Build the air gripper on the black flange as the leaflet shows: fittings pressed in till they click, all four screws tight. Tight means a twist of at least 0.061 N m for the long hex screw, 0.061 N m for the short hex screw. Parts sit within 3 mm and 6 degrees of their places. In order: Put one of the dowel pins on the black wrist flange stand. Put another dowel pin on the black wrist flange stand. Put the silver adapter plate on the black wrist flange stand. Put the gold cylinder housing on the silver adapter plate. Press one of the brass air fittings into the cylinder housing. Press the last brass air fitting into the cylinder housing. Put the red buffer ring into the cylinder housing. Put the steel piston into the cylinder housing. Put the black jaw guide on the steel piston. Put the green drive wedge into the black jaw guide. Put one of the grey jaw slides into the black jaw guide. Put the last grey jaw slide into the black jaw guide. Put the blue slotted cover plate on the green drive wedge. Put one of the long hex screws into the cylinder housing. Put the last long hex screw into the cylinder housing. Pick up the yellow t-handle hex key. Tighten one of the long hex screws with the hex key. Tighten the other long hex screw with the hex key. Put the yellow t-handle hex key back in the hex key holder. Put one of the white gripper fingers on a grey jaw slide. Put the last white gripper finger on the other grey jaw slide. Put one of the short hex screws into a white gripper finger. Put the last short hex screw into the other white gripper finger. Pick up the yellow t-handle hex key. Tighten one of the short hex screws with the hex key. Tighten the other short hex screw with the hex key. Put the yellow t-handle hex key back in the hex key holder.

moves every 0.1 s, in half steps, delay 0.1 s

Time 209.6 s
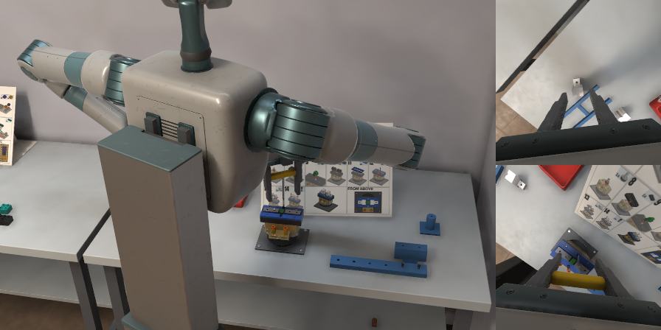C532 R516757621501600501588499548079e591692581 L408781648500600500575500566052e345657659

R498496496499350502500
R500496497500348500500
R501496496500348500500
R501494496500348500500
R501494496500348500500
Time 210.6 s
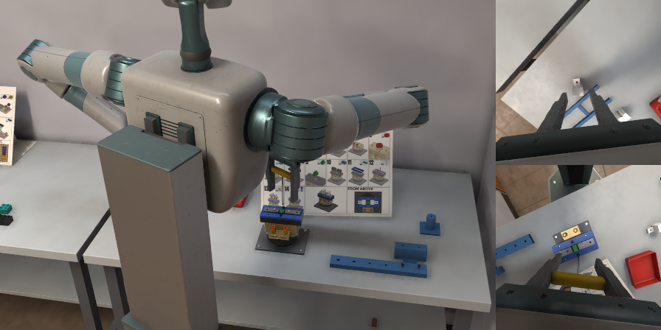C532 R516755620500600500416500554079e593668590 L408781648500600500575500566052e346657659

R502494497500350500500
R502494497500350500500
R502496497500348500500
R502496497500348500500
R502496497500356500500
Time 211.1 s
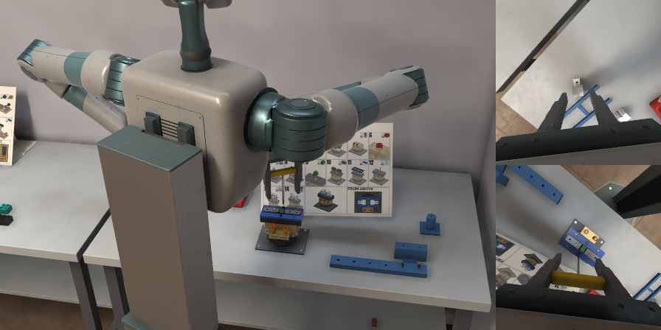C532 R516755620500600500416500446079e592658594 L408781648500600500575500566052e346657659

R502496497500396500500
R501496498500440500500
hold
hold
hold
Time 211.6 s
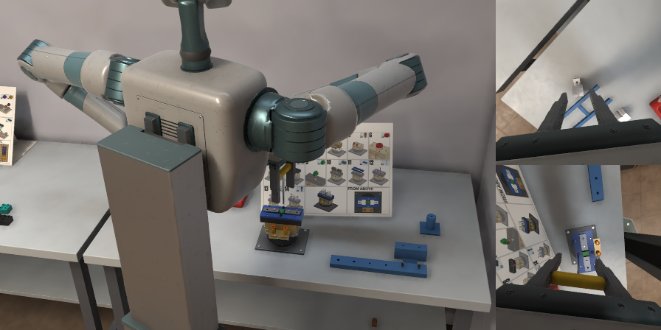C532 R517755620500600500449500414079e591653595 L407781648500600500575500566052e346657659

hold
R498508499
R494518501501498498500
R496524499
R496520499501506498500
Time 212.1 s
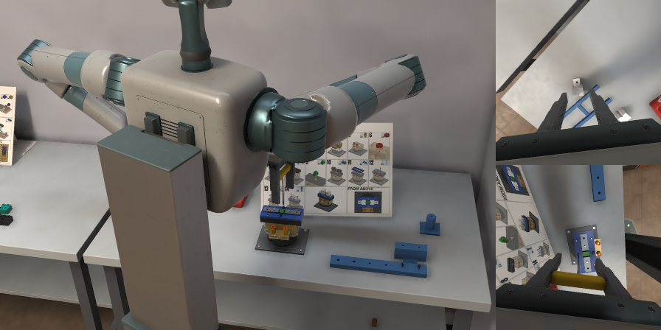C532 R516757621500600500450500414079e590655596 L408781648500600500575500566052e346657659

R501514498502538501500e500518497
R501512498502576501500e509530489
R503512500502606501500
R504512498500622500500
R506512499499628502500
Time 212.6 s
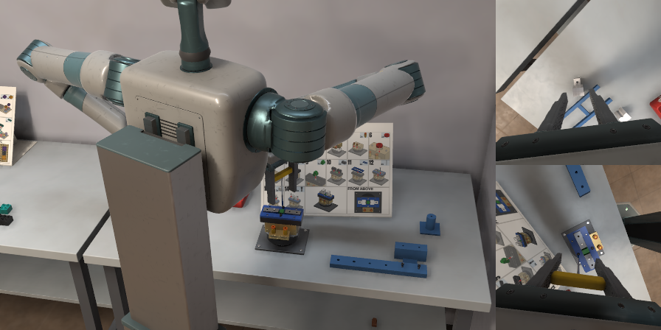C532 R516757621500600500416501446079e591659595 L407781648500600500575500566052e346657659

R505512497499624502500
R505512497500592500500
hold
hold
hold
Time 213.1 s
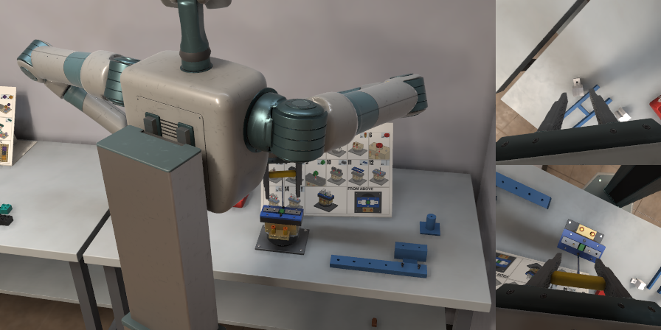C532 R516757621500600500400500499079e592665592 L407781648500600500575500566052e346657659

R504512495500504500500
hold
hold
hold
R502504497
R502496497500494500500
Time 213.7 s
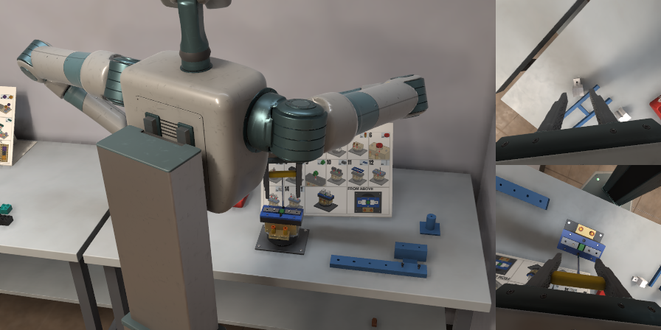C532 R516757621500600501400500500079e593666592 L407781648500600500575500566052e346657659

R501492496500462500500
R501490496500424500500
R498486496500394500500
R497486495500380500500
R497488495501376498500
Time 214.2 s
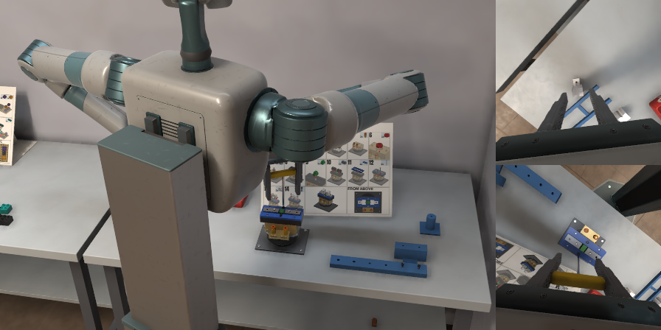C532 R516756621500600500408500462079e592660594 L408781648500600500575500566052e345657659

R498490496501380498500
R501492496500412500500
hold
R501496496500480500500
hold
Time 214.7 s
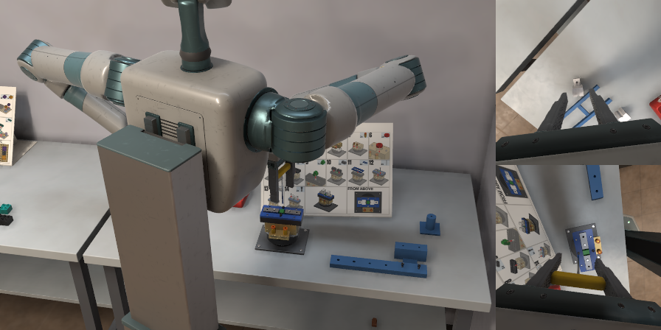C532 R516755621500600500448500415079e591654595 L407781648500600500575500566052e345657659

hold
hold
R504510495
R506520492
R507524491
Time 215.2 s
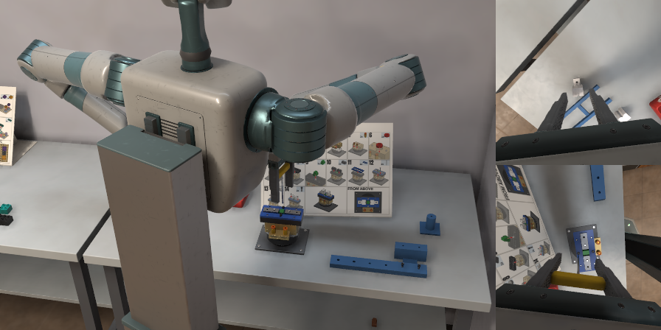C532 R516756621500600500449500414079e591655595 L407781648500600500575500566052e345657659

R505520494500506500500
R502512494500538500500e500518497
R499512494500576500500
R499512494500606500500
R499512494499620502500
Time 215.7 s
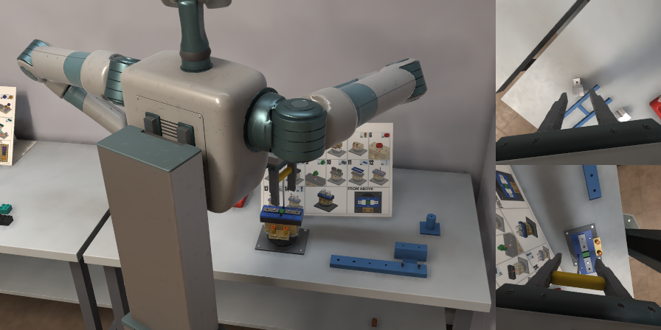C532 R517757620500600501431501428079e591659594 L407781648500600500575500566052e346657659

R499512494499626502500
R498512496499622502500
R498512496499592502500
hold
R499512494
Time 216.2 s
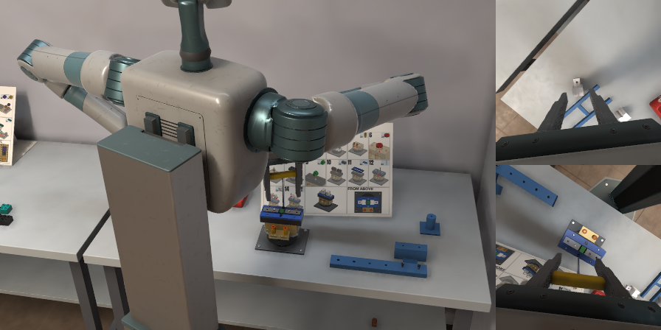C532 R516757620501600500400501494079e592666591 L408781648500600500575500566052e346657659

hold
hold
hold
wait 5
R499502494
R499492494
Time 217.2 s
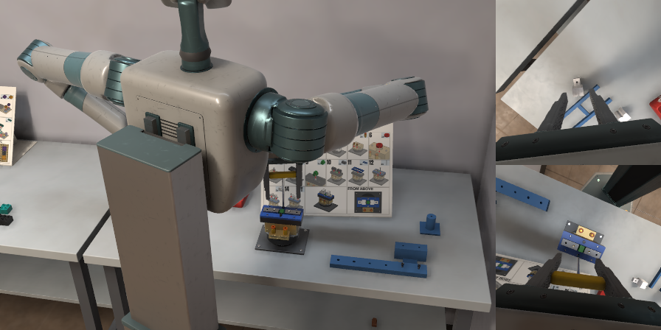C532 R516757620500600500400500500079e593667591 L407781648500600500575500566052e346657659

R500488497
R500486500500500500500
R502488501
hold
hold
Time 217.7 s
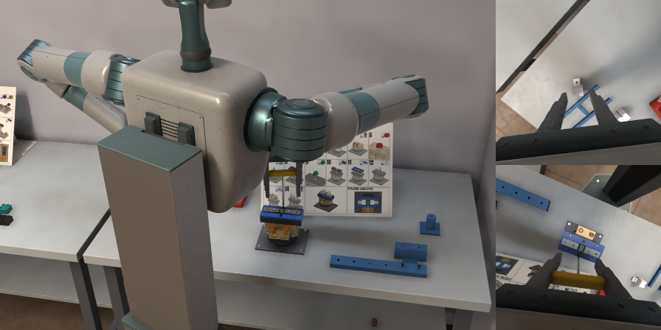C532 R516756620500600500400500500079e593665591 L407781648500600500575500566052e345657659

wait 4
R502498497
hold
hold
R500502497
R498506496
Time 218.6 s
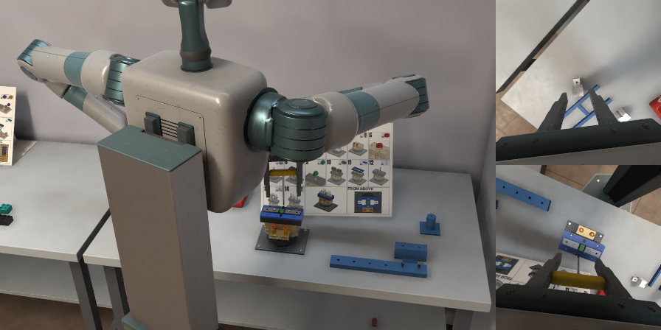C532 R517756621500600500400500500079e593665591 L407781648500600500575500566052e345657659

R498510496
R498512496500506500500
R500510497500540500500
R500508497500576500500
R501504496502606501500
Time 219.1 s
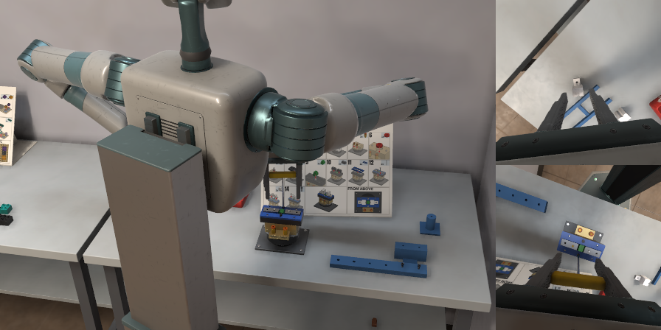C532 R516757621501600500401501517079e593668591 L407781648500600500575500566052e346657659

R501504496502620501500
R502504497502626501500
R502500497500622500500
R502500497500590500500
hold
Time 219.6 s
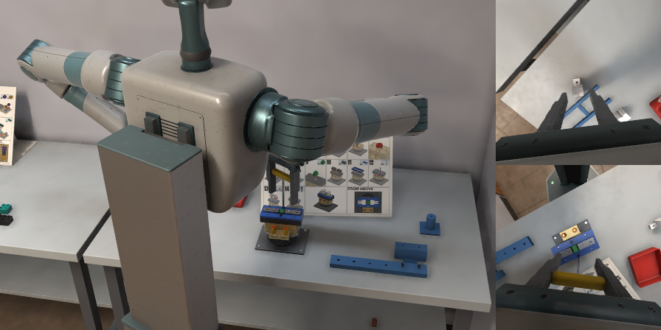C532 R516758621500600500442500582079e593677587 L407781648500600500575500566052e345657659

hold
hold
hold
hold
hold
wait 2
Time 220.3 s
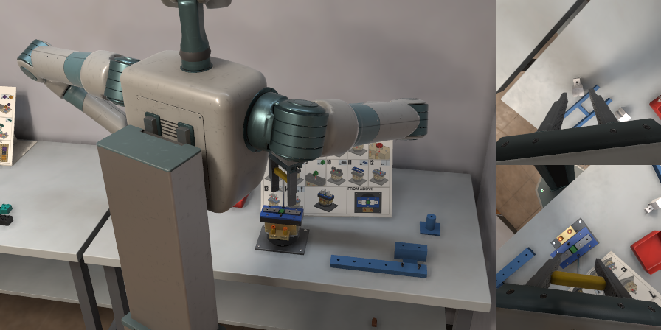C532 R516758621500600500450500587079e593678586 L407781648500600500575500566052e346657659

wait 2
R502500497500540500500
R502500497500580500500e497524490
R502500497500612500500
R502500497500624500500
R502500497500628500500
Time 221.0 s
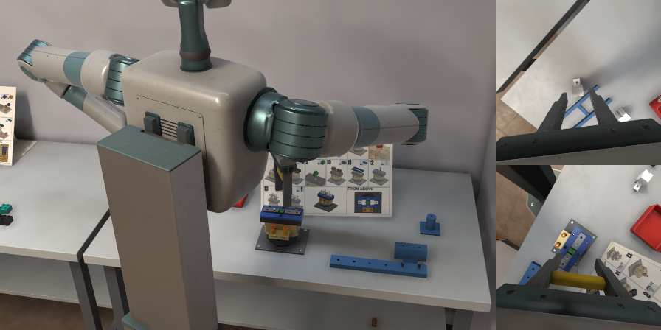C532 R516758621500600500495500600079e593683584 L407781648500600500575500566052e346657659

R504500495502624501500
R504500495502592501500
R504500495502556501500
hold
hold
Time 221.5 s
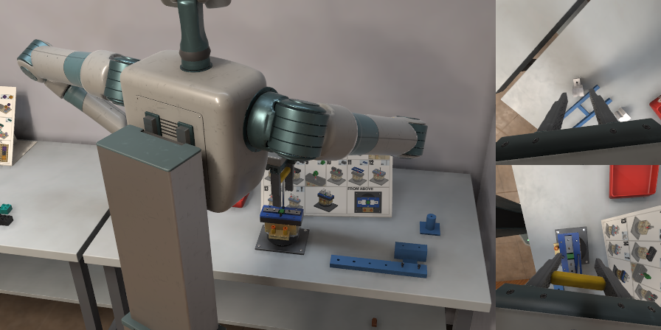C532 R516758621501600500547500588079e592689581 L407781648500600500575500566052e346657659

R502500497
hold
hold
R502498497500492500500
R502494497500480500500
R502486497500478500500
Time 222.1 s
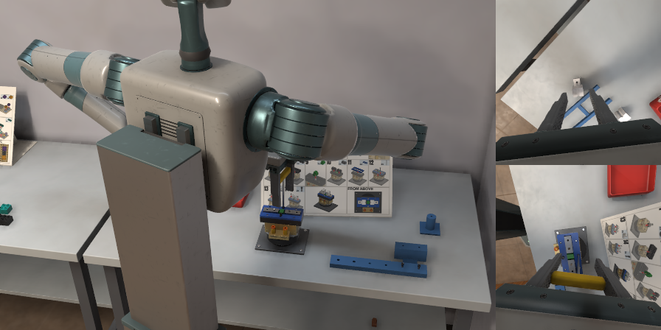C532 R516758621500600500546500589079e592689581 L407781648500600500575500566052e346657660

R502476497500476500500
R501468496500446500500
R498470493500408500500
R496476492500374500500
R496480489500360500500
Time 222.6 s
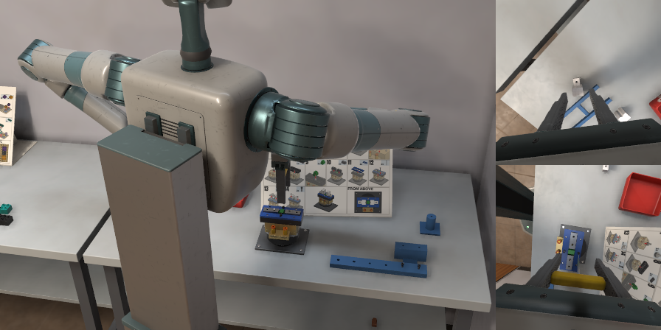C532 R517753620500600500494500600079e594682584 L408781648500600500575500566052e346657659

R495484483500354500500
R496490479500352500500
R496496476498352499500
R496498476498352499500
R495500478498352499500
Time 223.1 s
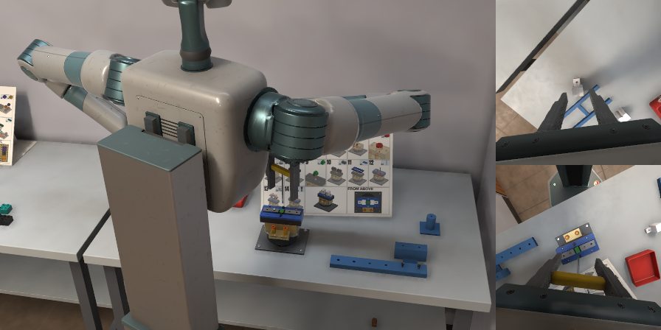C532 R516752617500600500418500557079e594671588 L408781648500600500575500566052e346657659

R495500478500350500500
R494500475500350500500
R496500476500350500500
R494500475498350499500
R496500476498354499500e487448523
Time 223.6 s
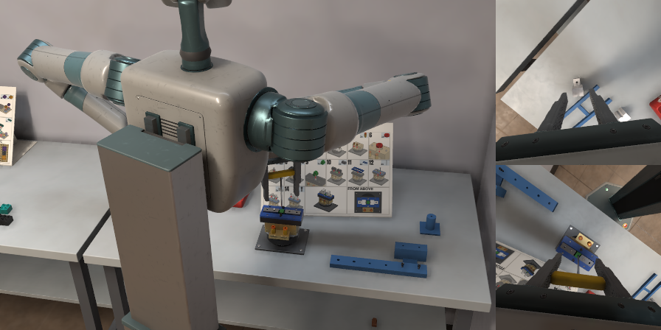C532 R515752613500600501409500459079e594662591 L407781648500600500575500566052e346657659

R496500479500366500500e485448522
R498500480500384500500
R497500485500420500500
R500500490500456500500
R499500494
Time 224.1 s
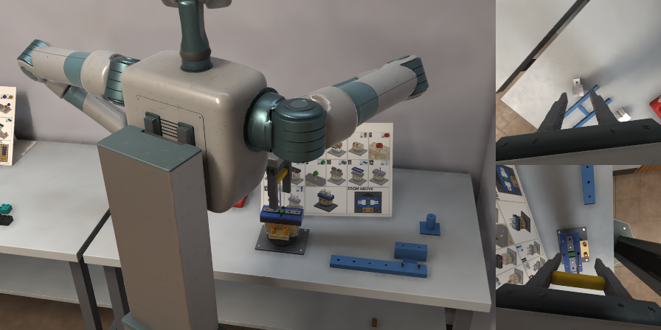C532 R514753610500600500459500409079e591654595 L407781648500600500575500566052e346657659

R500498497500494500500
hold
hold
R501510498
R502520497
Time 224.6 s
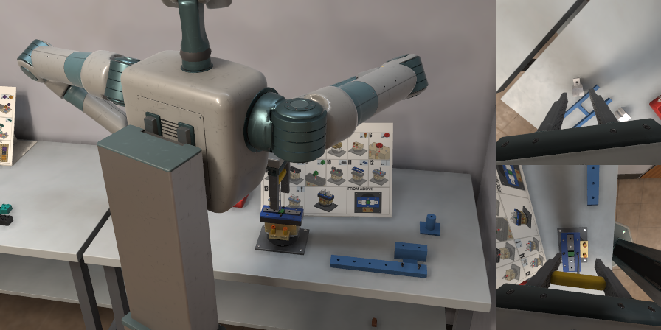C532 R514753610500600500461500408079e591654595 L407781648500600500575500566052e346657659

R502524497
R502520497500508500500
R501514498500548500500
R501510498500596500500
R500506497502634501500
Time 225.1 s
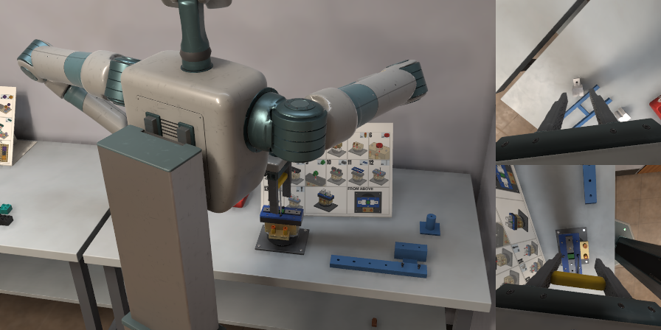C532 R514757610500600500443500418079e592659594 L407781648500600500575500566052e346657659

R500506497502652501500
R501504496500660500500
R500504497499662502500
R501504498499662502500
R502500497500662503500
